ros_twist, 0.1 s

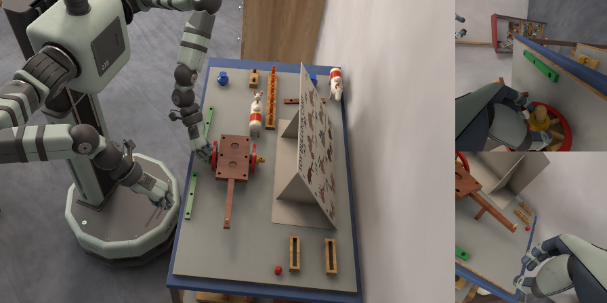R 469 -334 184, 8 0 -100, 99 8 8, 18, tips 13 24 105, 19 55 106, 5 54 106, -9 33 55. L 476 -57 66, 53 19 -83, -32 95 1, 23, tips 12 -14 105, 13 -64 106, 5 -37 62, -8 -34 56. Base. Camera 859 -834 1171, -24 58 -78, 92 40 2

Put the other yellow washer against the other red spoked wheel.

right_twist: {linear: {x: 0.000, y: 0.000, z: 0.000}, angular: {x: 0.00, y: 0.00, z: 0.00}}
right_gripper: {position: 0.018}
right_thumb: {thumb_x: 0.000, thumb_y: 0.000, thumb_z: 0.000}
right_index: {index_x: 0.000, index_y: 0.000, index_z: 0.000}
right_middle: {middle_x: 0.000, middle_y: 0.000, middle_z: 0.000}
right_ring: {ring_x: 0.000, ring_y: 0.000, ring_z: 0.000}
left_twist: {linear: {x: -0.014, y: 0.013, z: 0.103}, angular: {x: 0.01, y: 0.00, z: 0.08}}
left_gripper: {position: 0.024}
left_thumb: {thumb_x: 0.000, thumb_y: 0.000, thumb_z: 0.000}
left_index: {index_x: 0.000, index_y: 0.000, index_z: 0.000}
left_middle: {middle_x: 0.000, middle_y: 0.000, middle_z: 0.000}
left_ring: {ring_x: 0.000, ring_y: 0.000, ring_z: 0.000}
cmd_vel: {linear: {x: 0.000, y: 0.000}, angular: {z: 0.00}}
